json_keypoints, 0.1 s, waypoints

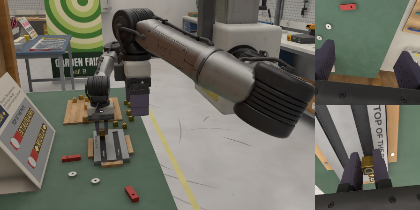R 462 -84 63, 0 -1 -100, 100 1 0, 19. L 380 330 310, 0 0 -100, 0 100 0, 94. Base. Camera 464 1016 551, -18 -92 -34, -98 19 0
{"right": {"points": [462.4, -83.4, 182.8, 442.3, -84.2, 62.9, 481.5, -83.9, 62.7]}, "left": {"points": [379.8, 330.2, 430.0, 379.7, 387.2, 310.0, 379.8, 273.2, 310.0]}, "base": [0.0, 0.0, 0.000]}

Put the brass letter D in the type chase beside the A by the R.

{"right": {"points": [462.5, -83.6, 174.4, 447.0, -84.4, 54.5, 477.2, -84.1, 54.4]}, "left": {"points": [380.1, 330.4, 430.2, 380.0, 387.4, 310.2, 380.1, 273.4, 310.2]}, "base": [0.7, 0.0, 0.000]}
